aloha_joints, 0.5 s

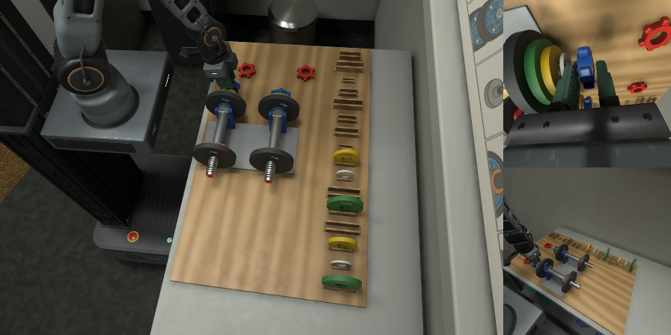R joints -27 20 139 -19 14 47, 355 131 122, 16 0 -99, 3 100 0, 25. Torso joints 541. Base. Camera 575 -585 1006, -12 45 -89, 99 12 -7
[-0.463, 0.344, 2.428, -0.333, 0.236, 0.815, 0.27, 0.541, 0.000, 0.000, 0.000]

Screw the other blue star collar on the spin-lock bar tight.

[-0.481, 0.292, 2.411, -0.300, 0.357, 0.672, 0.26, 0.541, 0.000, 0.000, 0.000]
